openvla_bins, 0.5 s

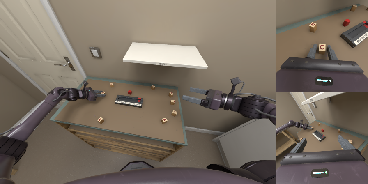R 256 7 460, -75 -23 63, 66 -32 68, 110. L -290 12 748, 61 -3 79, 67 55 -50, 37. Base. Camera 1480, 0 -68 -74

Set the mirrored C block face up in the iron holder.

128 128 128 128 128 128 255 128 126 126 128 128 128 40 128 128 128
